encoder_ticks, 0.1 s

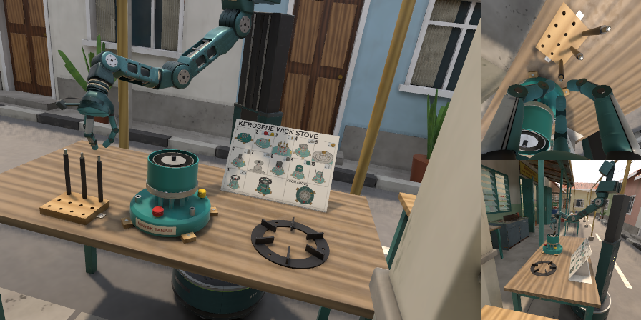R joints -5 48 57 25 -74 140, 667 99 230, 0 0 -100, -71 -70 0, 24, tips 0 -20 152, 18 10 152, -17 10 152. Torso joints 775. Base. Camera 997 1070 595, -65 -67 -36, -74 66 12
1990,2595,2695,2338,1208,3643,24,0,-20,152,18,10,152,-17,10,152,775,0,0,2048

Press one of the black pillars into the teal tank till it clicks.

1990,2594,2691,2339,1213,3641,24,0,-20,152,18,10,153,-17,10,152,774,0,0,2048
